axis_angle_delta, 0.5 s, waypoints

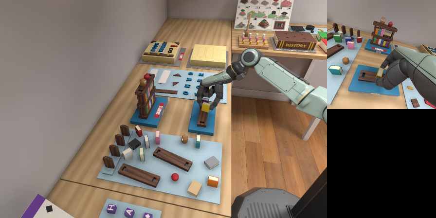R 478 -237 89, 14 28 -95, 92 -40 2, 16, tips 20 31 148, 21 79 150, 8 54 76, -14 52 67. Camera 582 487 690, 9 -75 -66, -100 -9 -3

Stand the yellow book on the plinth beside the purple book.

position: 0.3 -2.7 -0.6; rotation: 0.10 -0.01 1.00 14.8; gripper: 0.1; thumb: 0.1 1.1 -0.2; index: 0.2 -1.2 -0.3; middle: 0.0 -0.1 0.1; ring: 0.0 0.0 0.0
